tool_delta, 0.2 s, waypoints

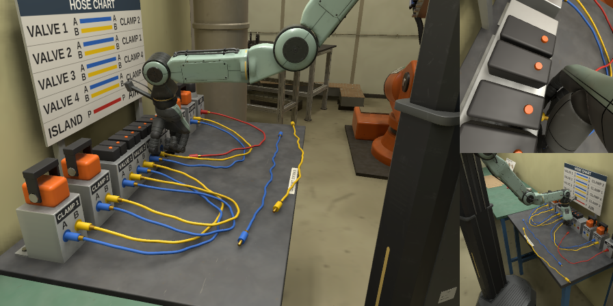R -199 420 963, -26 91 -34, 46 42 78, 12, tips 21 35 128, 23 78 130, 8 53 89, -13 48 79. Base. Camera 462, 0 39 92, 100 0 0

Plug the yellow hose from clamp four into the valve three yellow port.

R500501496500500500501t502500500i499500500m500500501r500500500 B500500500
